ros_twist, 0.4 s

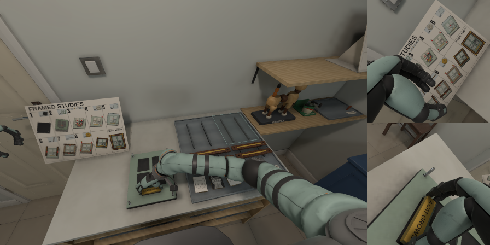R 347 73 37, 0 0 -100, 2 100 0, 75, tips 12 -4 104, 21 83 105, 6 84 105. L 440 448 312, 0 0 -100, -97 25 0, 30, tips 12 -18 104, 17 -61 105, 4 -61 105. Base. Head -12 42. Camera 83 -14 667, 71 -15 -69, -20 -98 1

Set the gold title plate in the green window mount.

right_twist: {linear: {x: 0.000, y: 0.000, z: -0.013}, angular: {x: 0.00, y: 0.00, z: 0.00}}
right_gripper: {position: 0.061}
right_thumb: {thumb_x: 0.000, thumb_y: -0.006, thumb_z: -0.001}
right_index: {index_x: 0.000, index_y: 0.000, index_z: 0.000}
right_middle: {middle_x: 0.000, middle_y: 0.000, middle_z: 0.000}
left_twist: {linear: {x: 0.000, y: 0.000, z: 0.000}, angular: {x: 0.00, y: 0.00, z: 0.00}}
left_gripper: {position: 0.031}
left_thumb: {thumb_x: 0.000, thumb_y: 0.000, thumb_z: 0.000}
left_index: {index_x: 0.000, index_y: 0.000, index_z: 0.000}
left_middle: {middle_x: 0.000, middle_y: 0.000, middle_z: 0.000}
cmd_vel: {linear: {x: 0.000, y: 0.000}, angular: {z: 0.000}}
head: {pan: 0.00, tilt: 0.00}
